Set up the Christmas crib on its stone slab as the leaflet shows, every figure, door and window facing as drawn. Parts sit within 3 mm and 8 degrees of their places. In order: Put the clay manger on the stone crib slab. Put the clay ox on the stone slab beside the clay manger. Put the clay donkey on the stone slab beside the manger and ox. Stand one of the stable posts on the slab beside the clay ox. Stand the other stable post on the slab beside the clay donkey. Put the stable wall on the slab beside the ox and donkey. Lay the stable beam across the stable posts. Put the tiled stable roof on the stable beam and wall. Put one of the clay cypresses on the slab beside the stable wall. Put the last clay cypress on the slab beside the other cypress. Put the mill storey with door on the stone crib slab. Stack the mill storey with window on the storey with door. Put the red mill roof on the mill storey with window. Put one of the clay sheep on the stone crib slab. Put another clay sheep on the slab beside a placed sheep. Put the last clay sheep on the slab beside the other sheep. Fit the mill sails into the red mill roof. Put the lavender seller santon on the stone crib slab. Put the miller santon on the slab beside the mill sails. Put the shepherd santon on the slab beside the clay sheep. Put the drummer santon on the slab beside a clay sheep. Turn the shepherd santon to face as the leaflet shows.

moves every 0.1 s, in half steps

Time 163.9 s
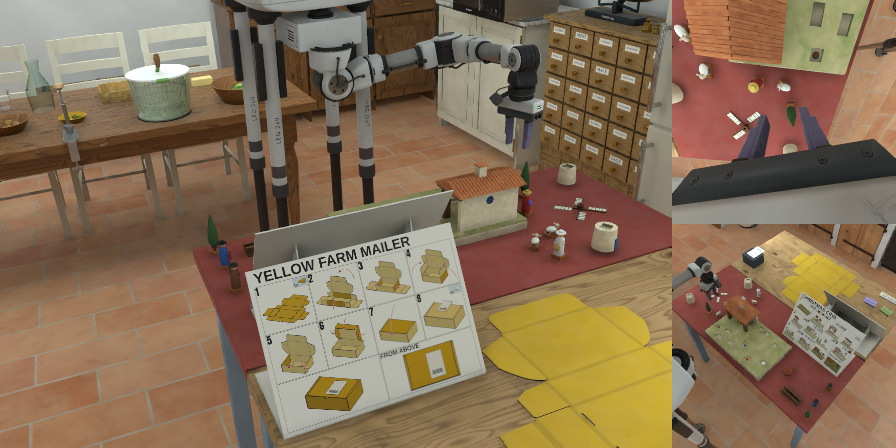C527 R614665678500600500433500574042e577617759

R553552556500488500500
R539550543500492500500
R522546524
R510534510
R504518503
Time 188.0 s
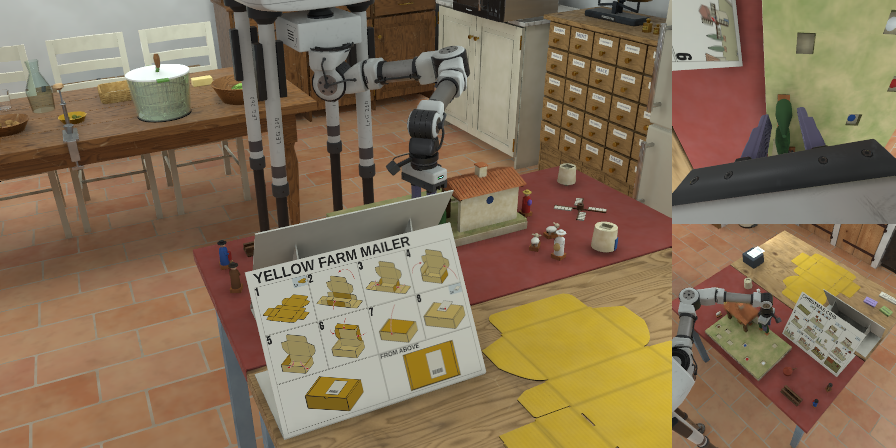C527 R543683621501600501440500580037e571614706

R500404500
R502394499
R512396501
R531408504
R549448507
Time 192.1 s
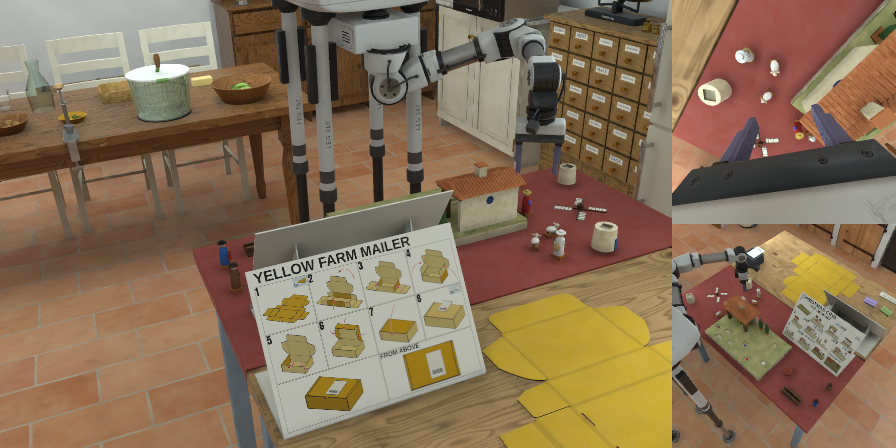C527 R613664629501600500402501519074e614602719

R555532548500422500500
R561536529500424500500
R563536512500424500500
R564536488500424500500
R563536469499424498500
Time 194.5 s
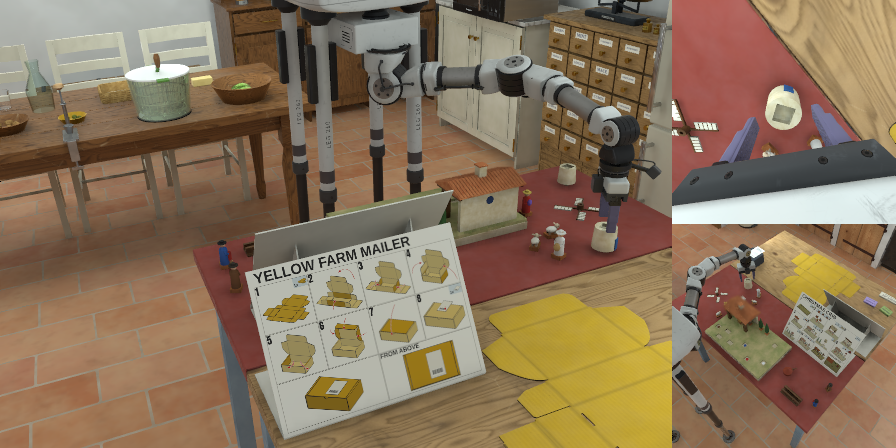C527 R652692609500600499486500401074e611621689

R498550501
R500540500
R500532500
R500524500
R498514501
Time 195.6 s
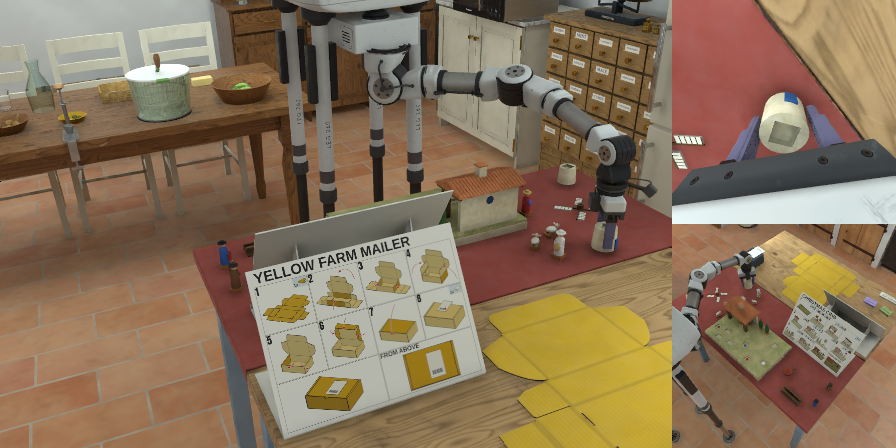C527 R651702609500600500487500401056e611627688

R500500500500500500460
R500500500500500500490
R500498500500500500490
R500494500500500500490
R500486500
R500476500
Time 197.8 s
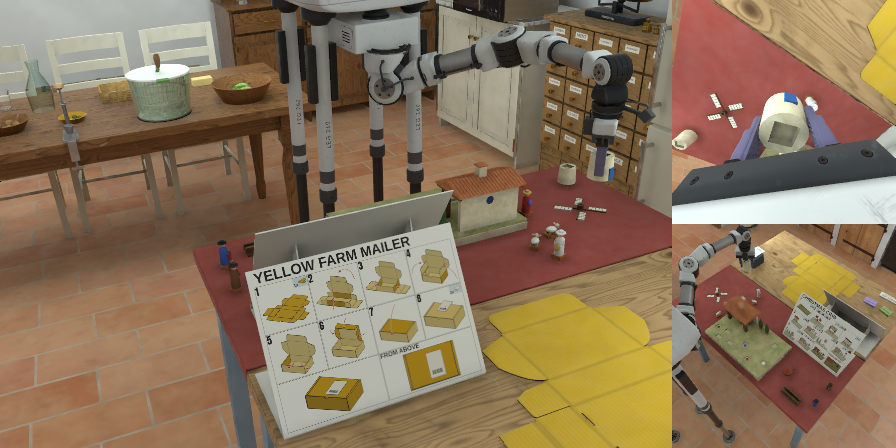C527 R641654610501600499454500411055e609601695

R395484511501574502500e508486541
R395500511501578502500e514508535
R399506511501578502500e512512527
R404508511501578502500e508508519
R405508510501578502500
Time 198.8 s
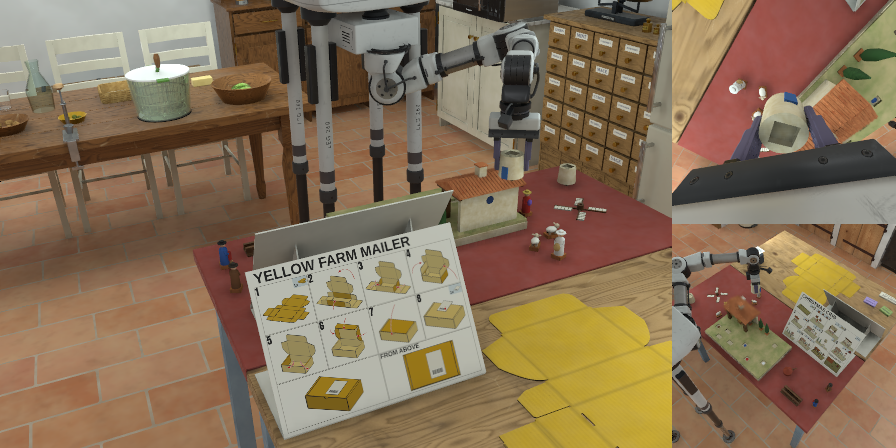C527 R591655616501600500405501532055e612602704

R413506508501578502500
R413508508501578502500
R412508506500578500500
R410506505500578500500
R410506505501578502500
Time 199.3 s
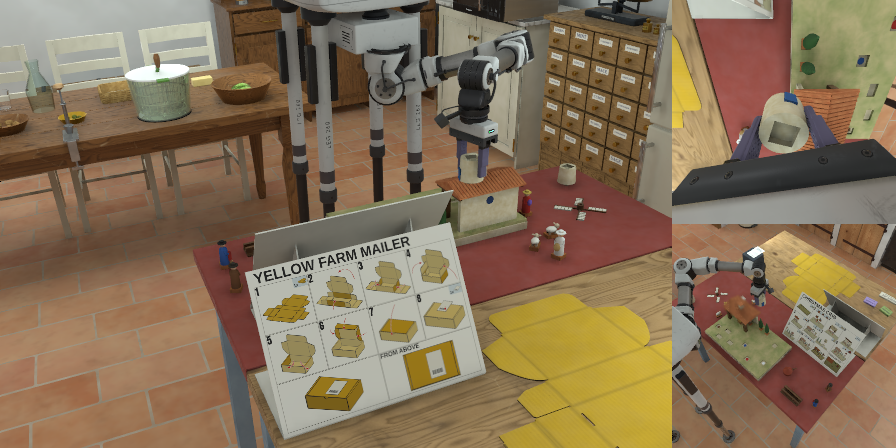C527 R568657618501600500450500586055e611605698

R407506505501576502500e485506456
R402508503501576502500e481500451
R396508501500578500500
R394510500500576500500
R392518501498572501500
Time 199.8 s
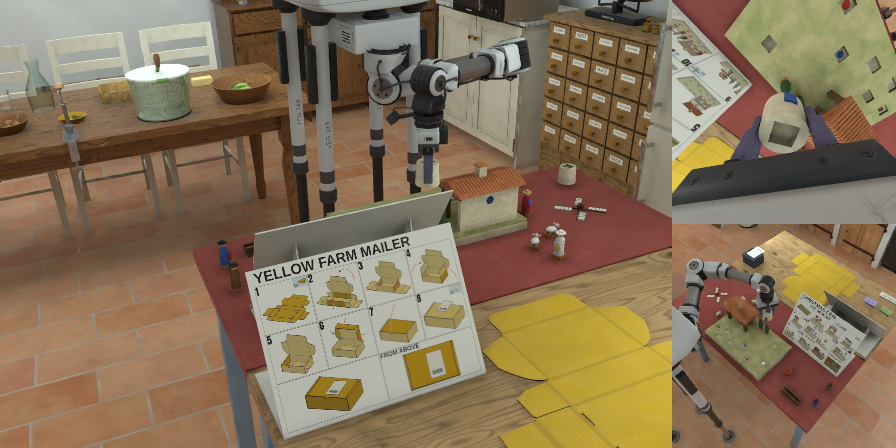C527 R542659619501600500518499598055e605607683

R394530500499566503500
R404550499501560502500
R422568499500550500500
R450588500500530500500
R473598501
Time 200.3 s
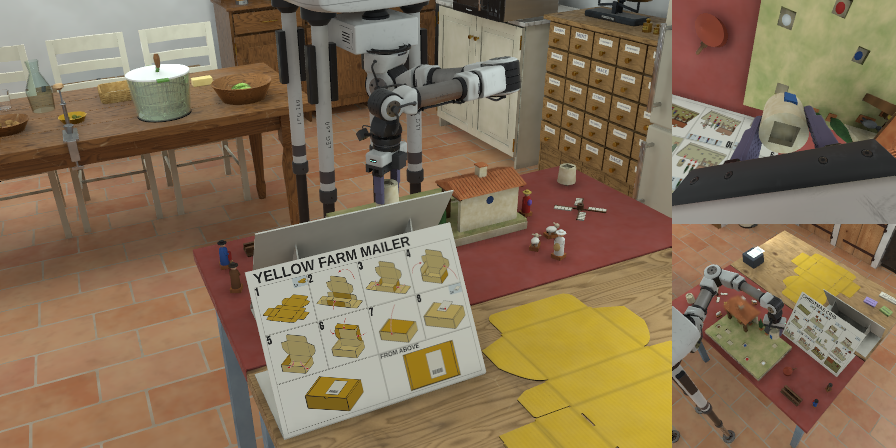C527 R520674619501600501562499579055e596615667

R491590500
R498574501
R500554500
R500540500
R502522499
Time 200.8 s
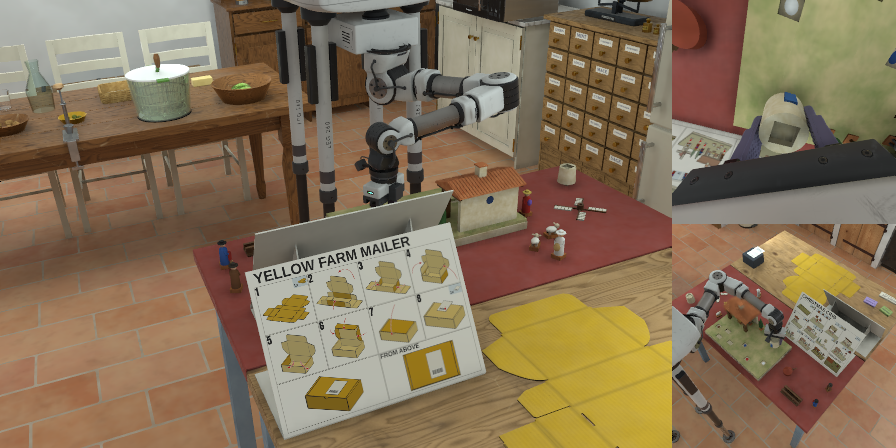C527 R519693619500600500562499579055e596624665

hold
hold
hold
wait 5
R501504502
R501508502
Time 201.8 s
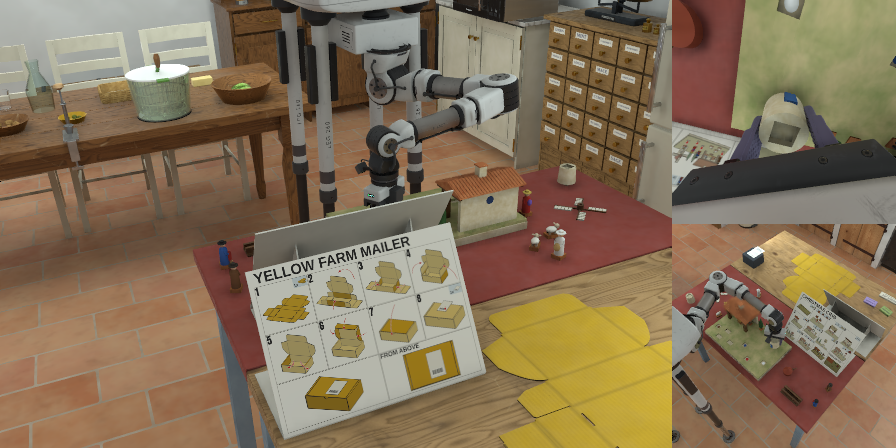C527 R519694619500600500562500579055e596625665

R501510502
R500508500
R500508500
R500508500
R500508500
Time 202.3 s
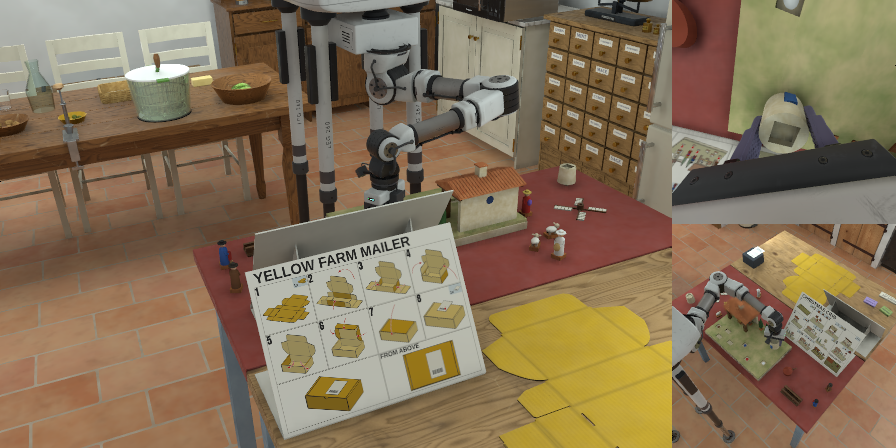C527 R519696619500600500562500579055e596626665

R500506500
R500504500
hold
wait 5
R500502500500500500515
hold
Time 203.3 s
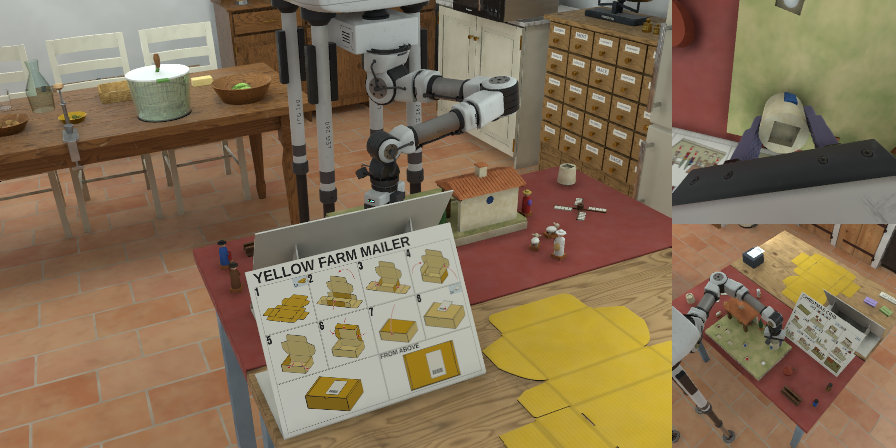C527 R519697619500600500562500579055e596626665

hold
hold
hold
hold
R500488500
R500468500
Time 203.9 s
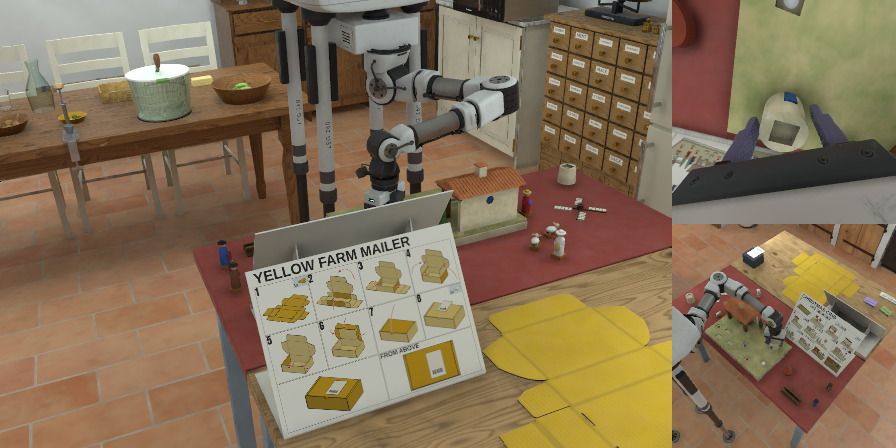C527 R519696619500600500562500579070e596626665

R500442500
R501422502
R507410505
R521404509
R540432515
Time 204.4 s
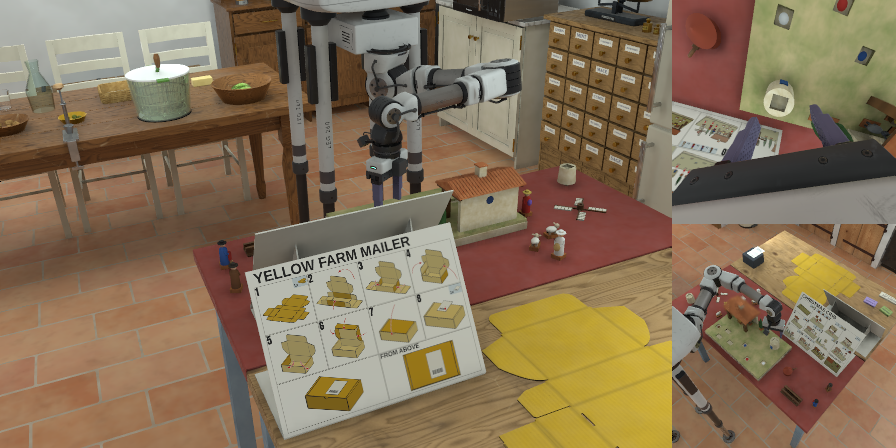C527 R522674621500600500562500579070e598616668

R558484523
R560526522500500500500
R543540517
R524532510
R509516504
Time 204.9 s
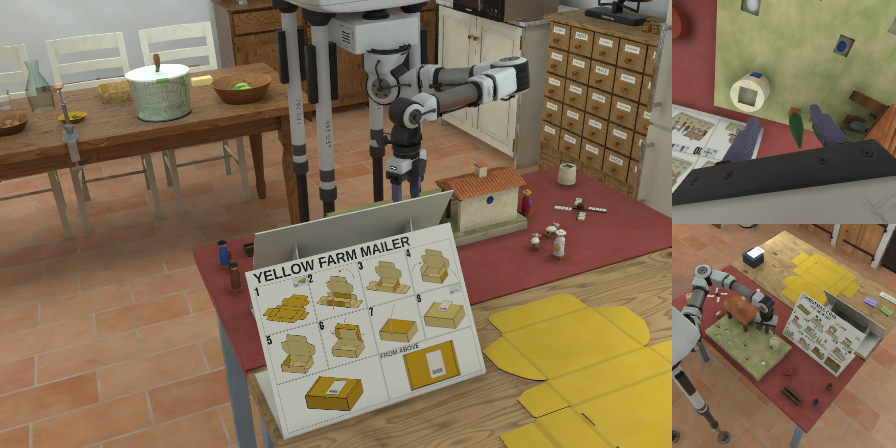C527 R533680625500600500562500579070e605618679

hold
hold
B496501500
B485505500
B470511500
B457516500
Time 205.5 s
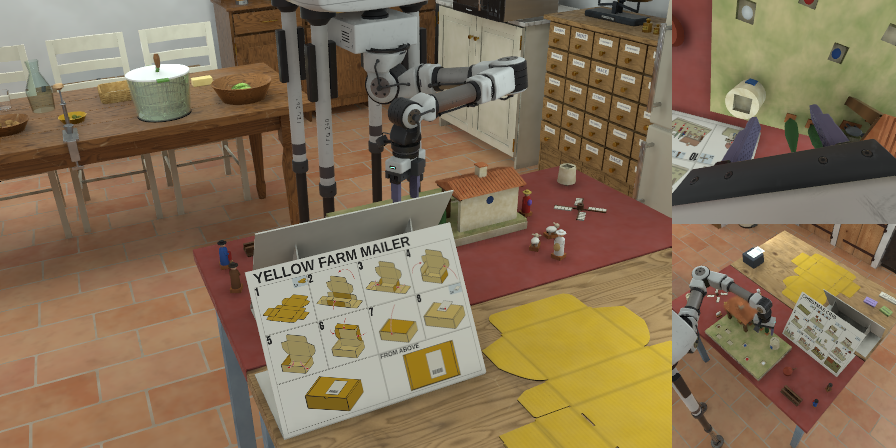C527 R533680631500600500562500579070e605618685

B449518501
R500500500 B447519501
B452517500
B462514500
B476509500
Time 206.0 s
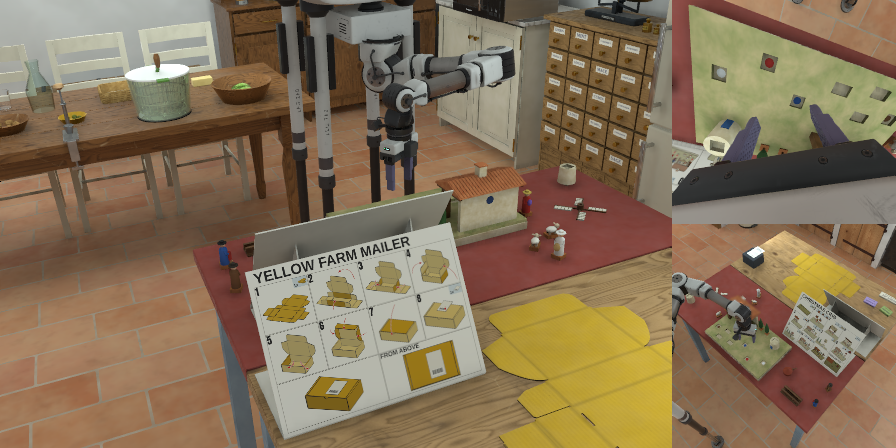C527 R531679658500600500562500579070e603618712

hold
hold
hold
hold
hold
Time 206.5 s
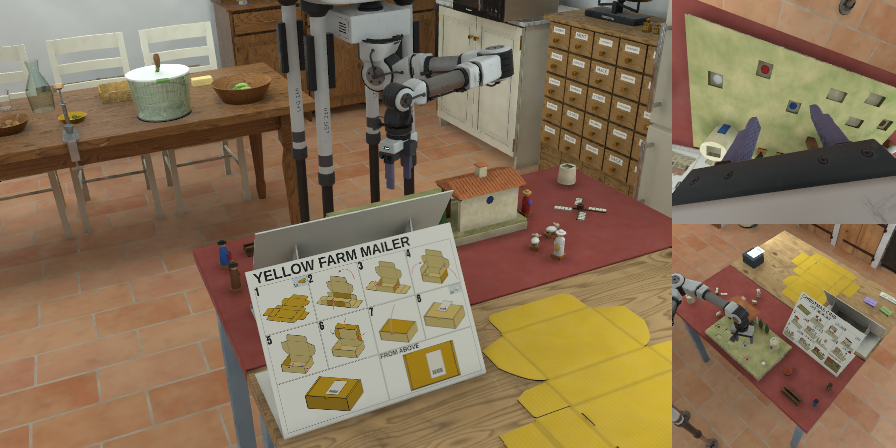C527 R531680660500600500561500579070e603618714

hold
hold
R508484502500500500497
R519470510500498500497
R545476521500494500500
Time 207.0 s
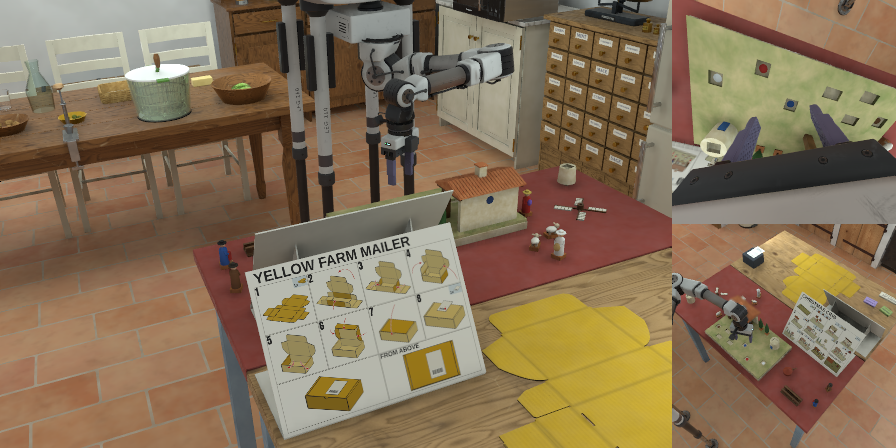C527 R533677661500600500561500579069e604616716

R571492530500488500500
R589504539500480500500
R596508544500474500500
R599510544500468500500
R601508544500464500500
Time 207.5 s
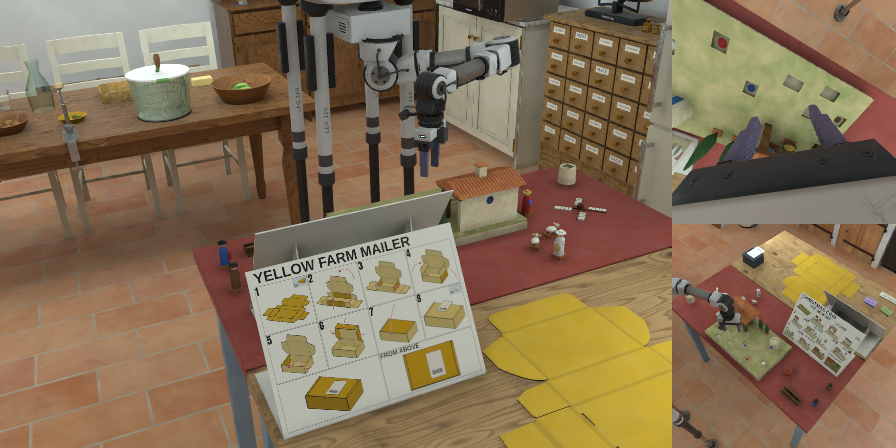C527 R555677671500600499545500589067e614617740

R601508544502462499500
R601510544502462499500
R600510542500460500500
R601510541500458500500
R601510541500456500500
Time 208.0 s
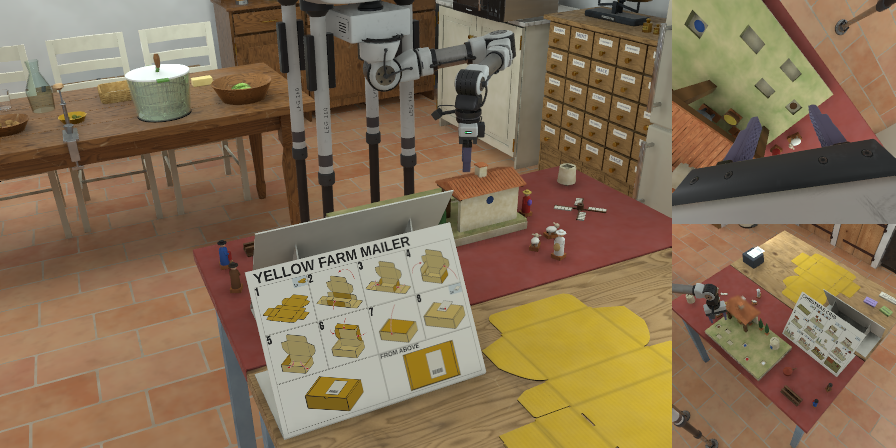C527 R582679682500600500510500599067e616618766

R601510541502454499500
R602508538502454499500
R602508538500456500500e490510558
R602510538500456500500e490512553
R603510535500456500500e491510539
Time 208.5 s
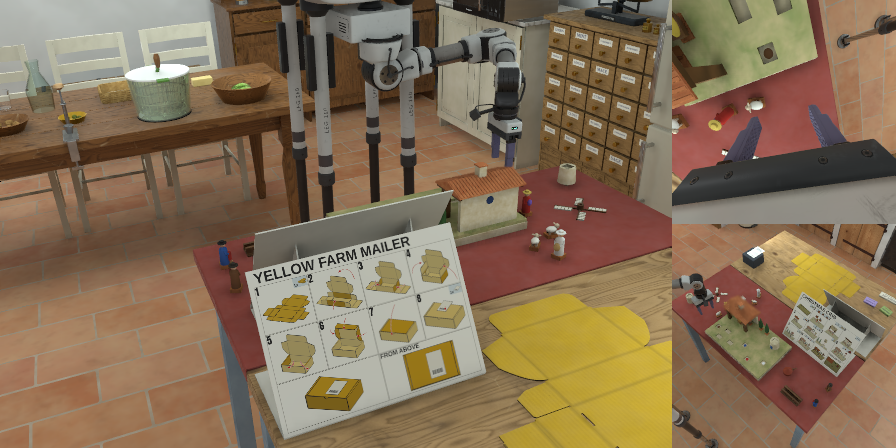C527 R609682692499600500469500595067e614620782

R602510534501458497500
R602510534501460497500
R603510535500462500500
R605510534500464500500
R604510533502466499500
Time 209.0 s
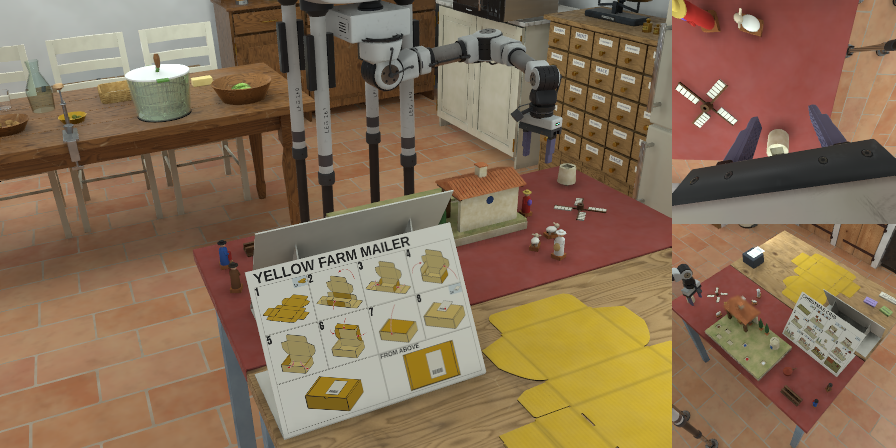C527 R636684701499600500437500578067e613622788

R601510532501470497500
R593514529499476498500
R579520525499482498500
R554530516502488499500
R527536508
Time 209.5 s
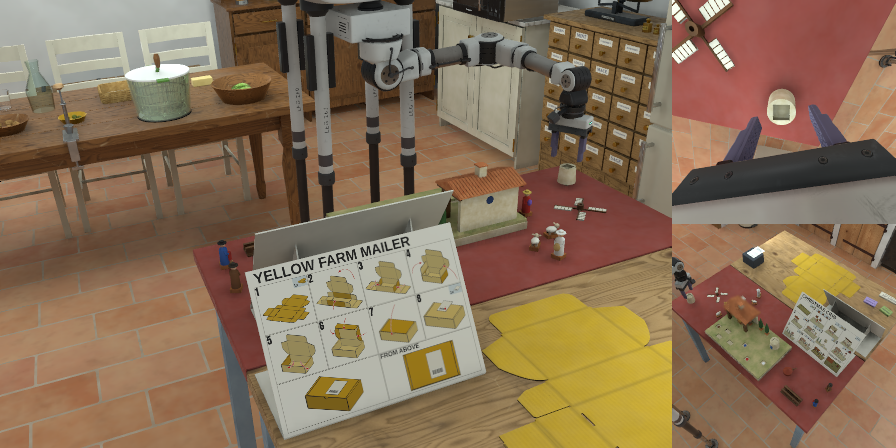C527 R658689708499600500423500563067e613625786

R510526501
hold
R500500500
hold
hold
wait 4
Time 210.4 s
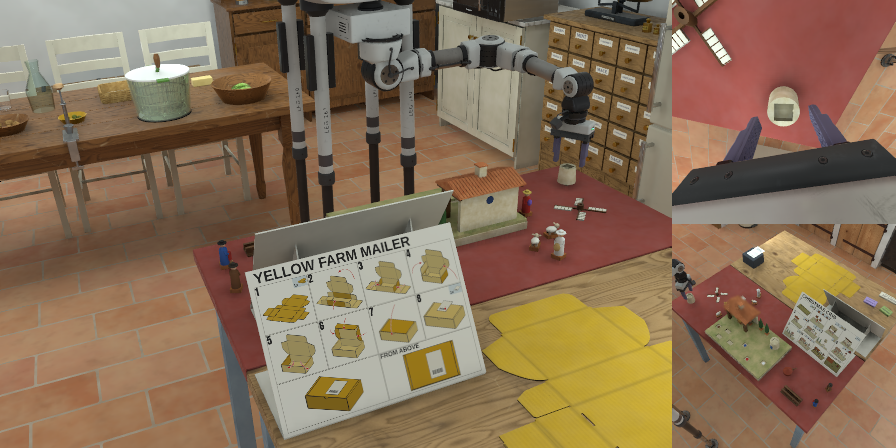C527 R659692708500600500423500563067e614627785

R499520498
R498538496497500499500
R499544498
R500538500
R500530500
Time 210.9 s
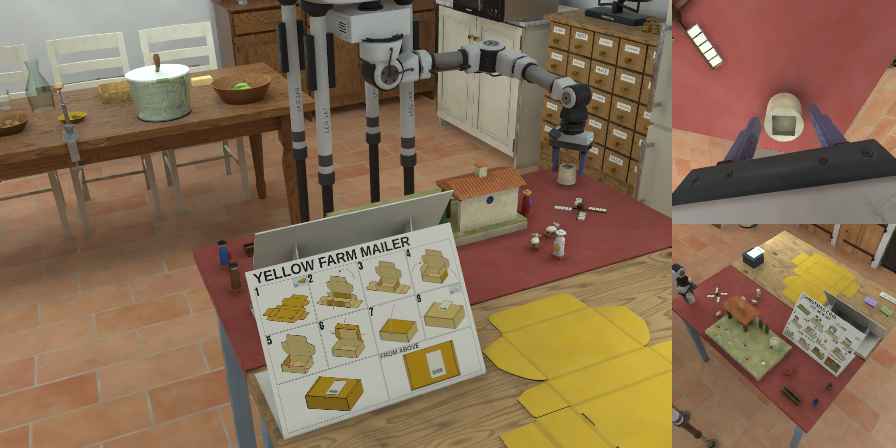C527 R659701708500600499423501563067e614631785

R500524500
hold
R497504499
hold
R500500500500500500460
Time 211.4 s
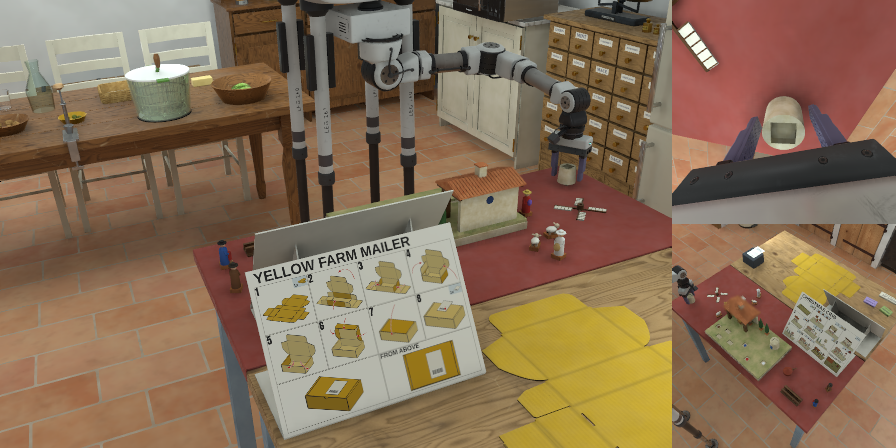C527 R659703707500600499423501563067e614632785

R501500502500500500460
R500500500500500500460
hold
hold
R500500500500500500460
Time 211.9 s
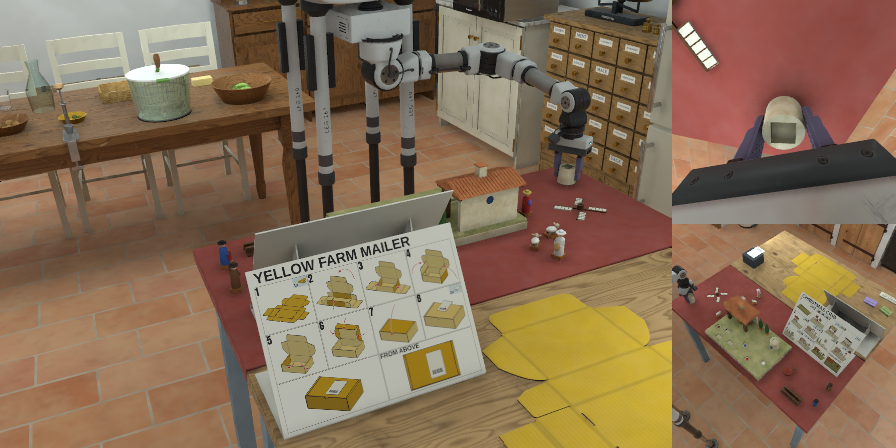C527 R659703707500600499423501563049e614632785

R500500500500500500490
R500500500500500500490
R500496500500500500490
R500490500
R500480500
R501474502
R501476502
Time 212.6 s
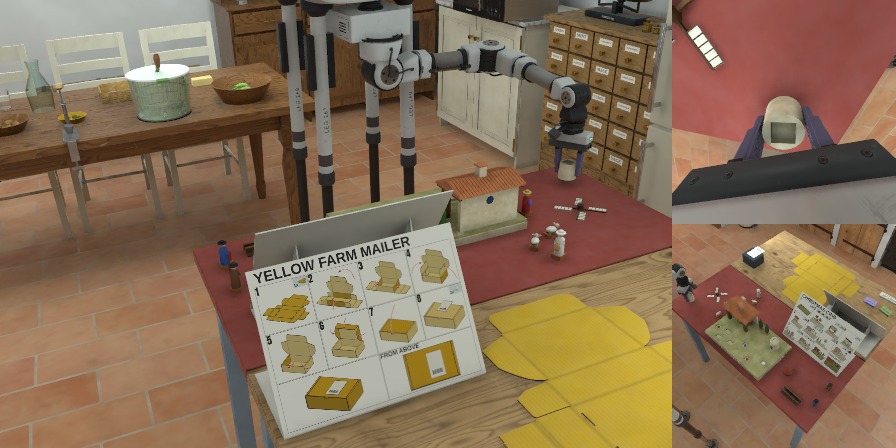C527 R659699708500600499423501563049e614630786

hold
R500496500
hold
hold
R499478498
R495456498
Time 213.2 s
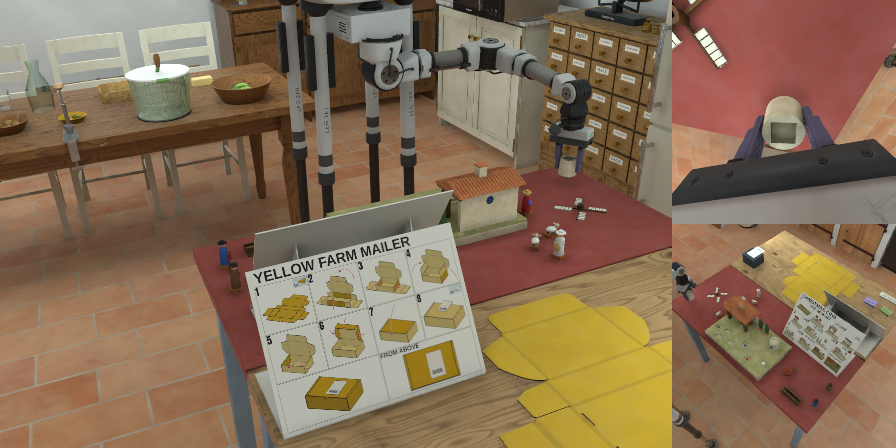C527 R659695707500600499423501563049e614629786

R480434493
R462426489501498502500
R437428480501492502500e495468507
R420438473500486500500
R406452469500480500500
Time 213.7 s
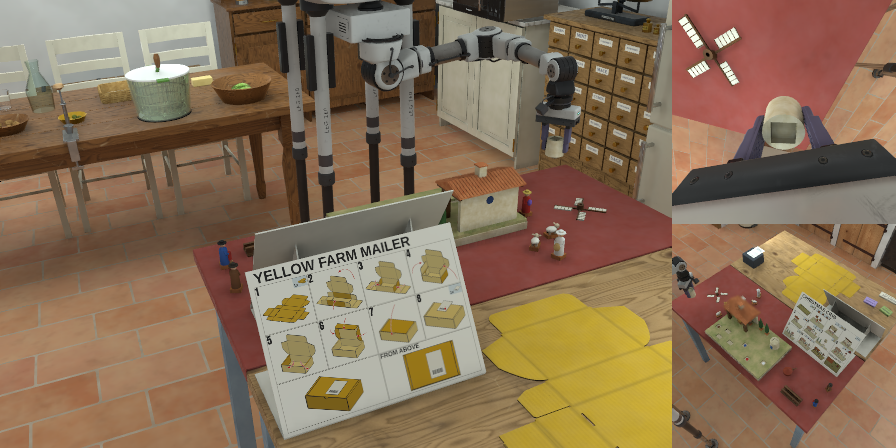C527 R644678703501600499418501558049e612620788

R401464467501476502500
R398474466501474502500
R395480466498472501500
R394482464498468501500
R395482461501466502500
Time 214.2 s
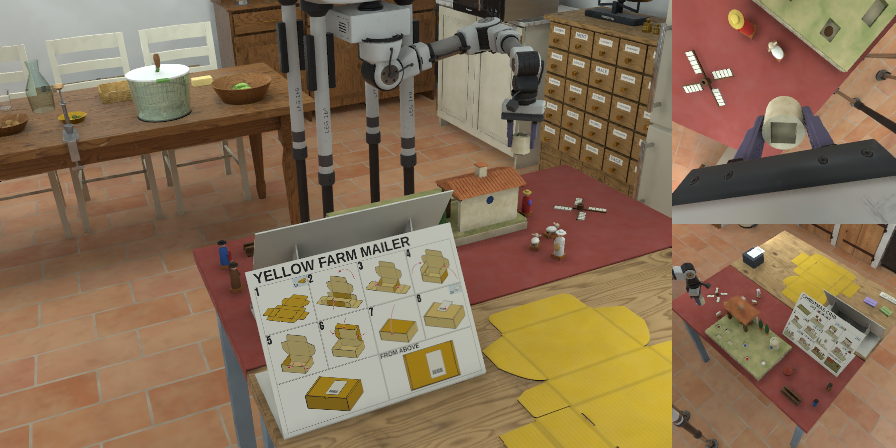C527 R617672694501600499406501534049e612613786

R398480457501466502500
R398482455498466501500
R401482451498464501500
R403480450500462500500
R404480445500462500500
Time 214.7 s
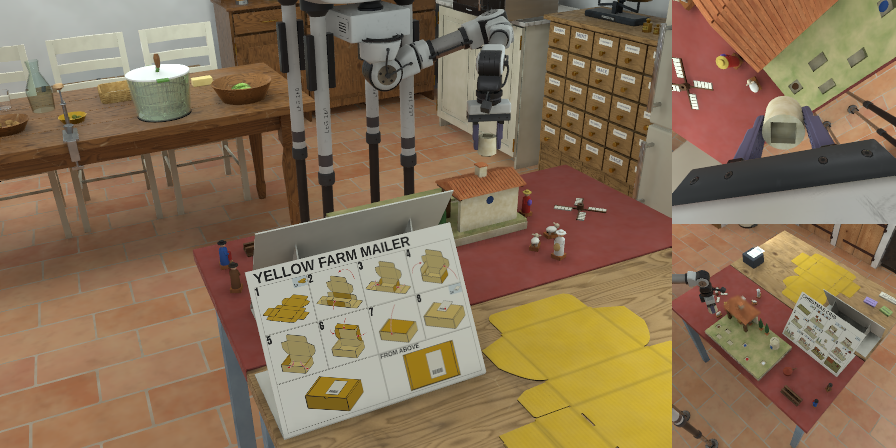C527 R591667682501600500400501502049e613605771

R405482442498464501500
R408482438499464503500e501500409
R411480436501464502500e498506403
R414482433500464500500e489498399
R413482431500466500500e484504395
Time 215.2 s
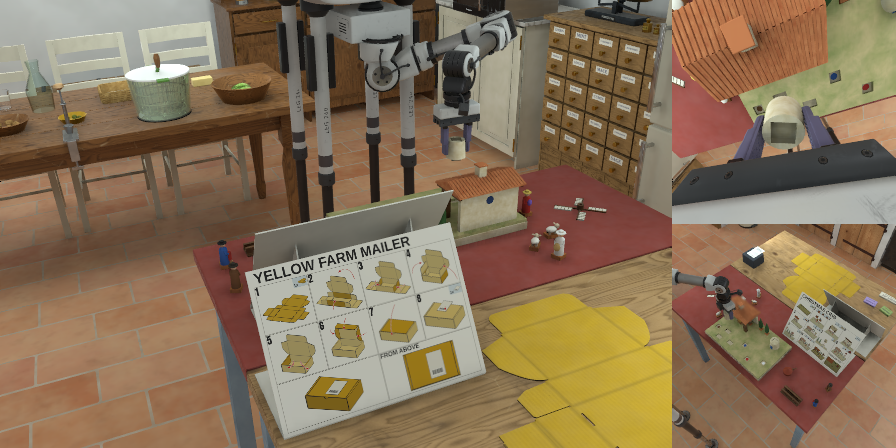C527 R567663665501600500405501470049e611601747

R415482430500468500500e478506396
R418482428498468501500e466492398
R421482425499472498500e458482405
R423480424499474498500e454500402
R422482422498478501500e451516401
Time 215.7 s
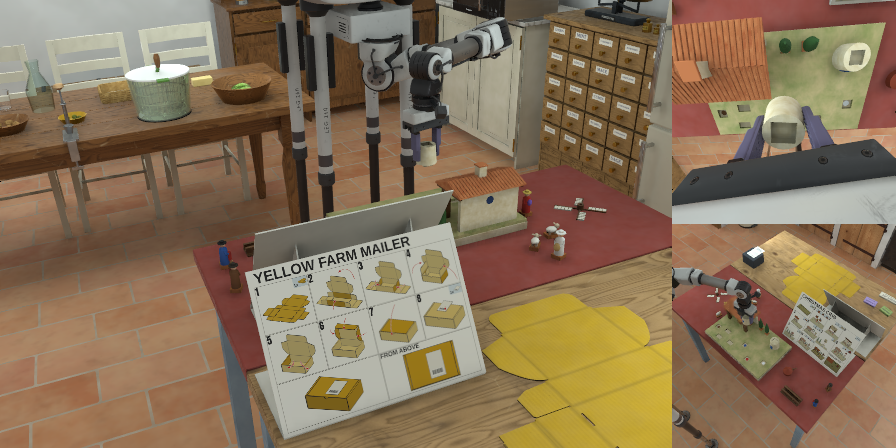C527 R545658646502600500416501446049e601601720

R422484422498480501500e445512407
R423486424500488500500
R423494424
R425512424
R430534429497500499500
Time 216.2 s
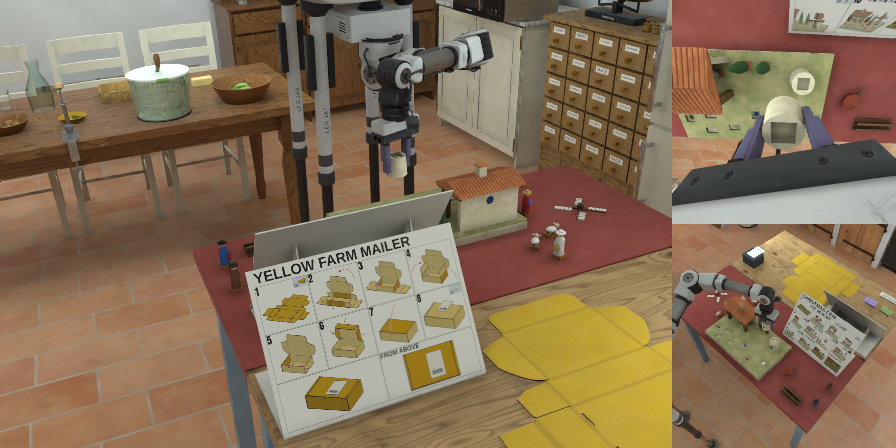C527 R525657626501600501420501440049e584603697

R447562447
R467584468
R487586484
R497574495
R500556500
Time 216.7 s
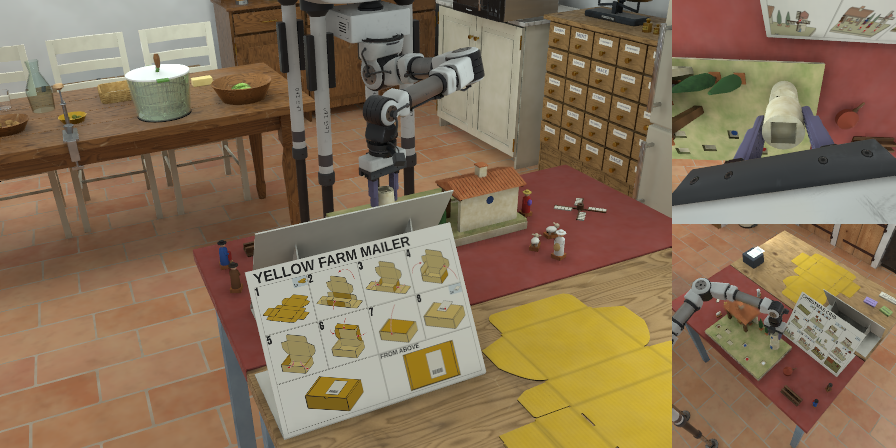C527 R519677620501600500420501440049e577612688

R501540502
R501522502
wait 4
R500500500
hold
hold
hold
R500504500
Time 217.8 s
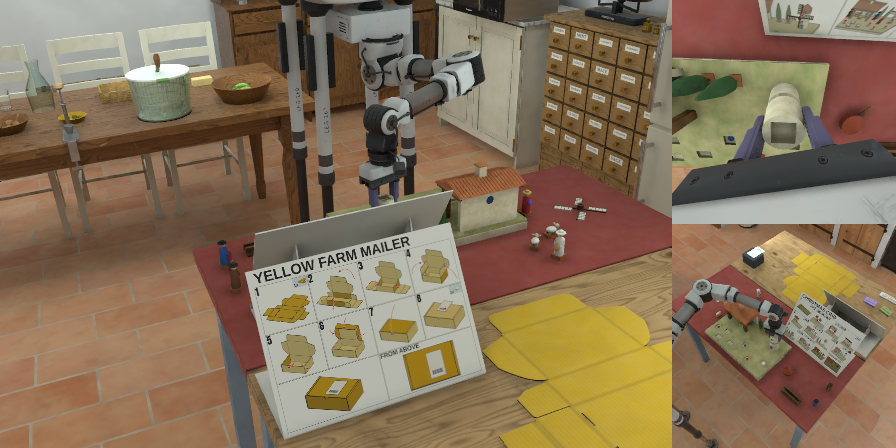C527 R519681620501600499420501440049e578615687

R500508500
R500510500
R500510500
R500510500
R500508500
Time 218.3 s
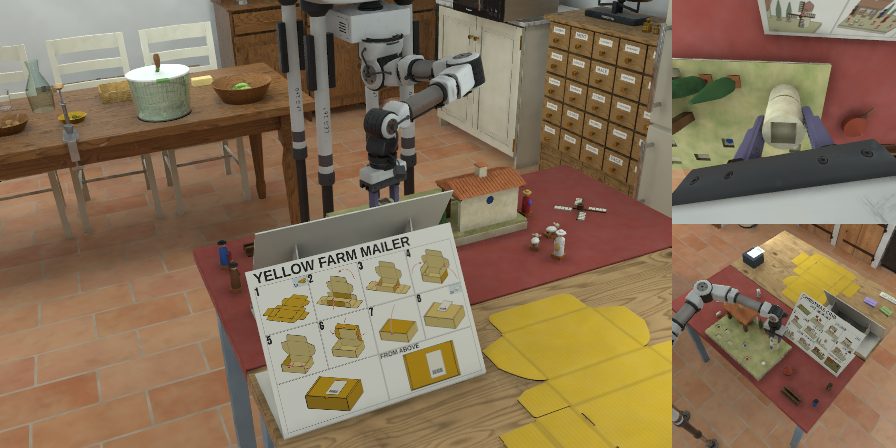C527 R519683620501600499420501440049e578616687

R500508500
R500506500
R500504500
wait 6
R500502500501498502515
hold
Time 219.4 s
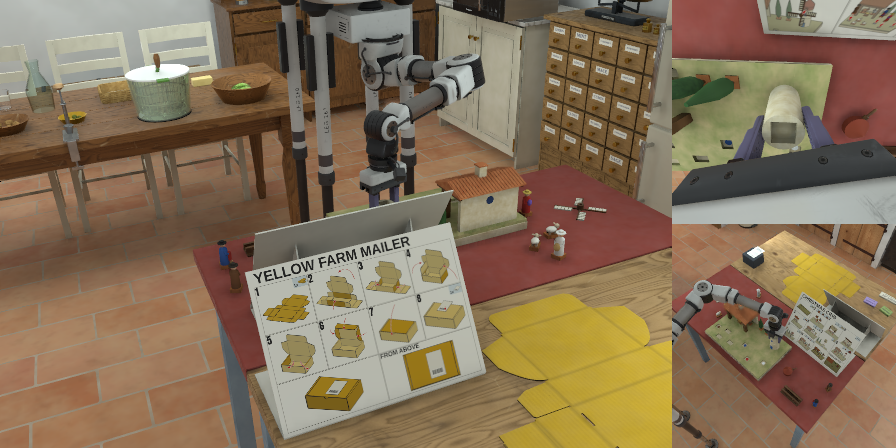C527 R519684620501600500420501440049e578616687

R500502500500500500500
hold
hold
hold
R500488500
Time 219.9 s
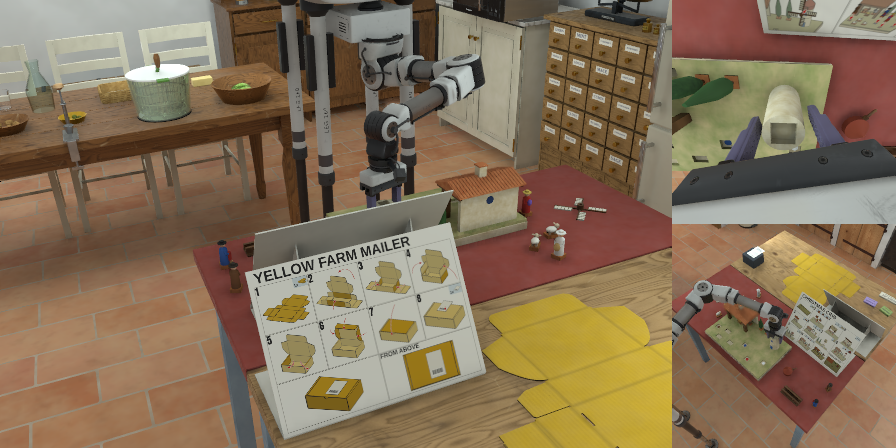C527 R519684620501600500420501440064e578617687

R500468500
R500444500
R497422499500502500500
R479418500500506500506
R450430500500510500500
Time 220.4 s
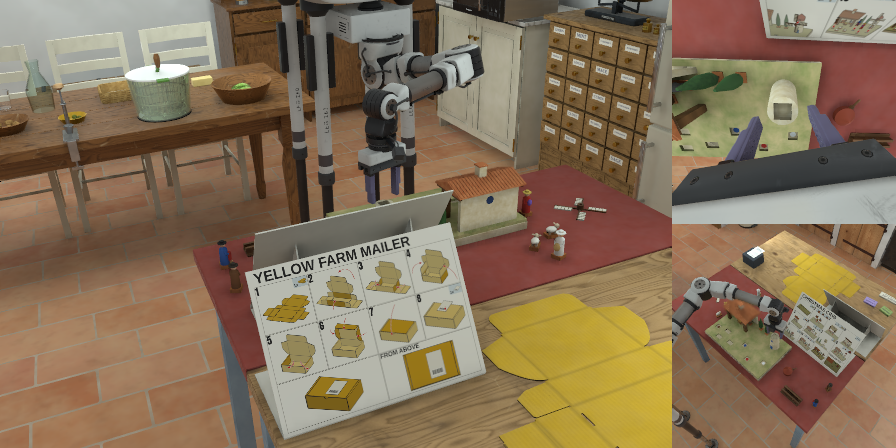C527 R517669620501600499419500441064e576609688

R422464499500512500500
R404504499500514500500
R400536499501514502500
R402552500501514502500
R407558500500514500500
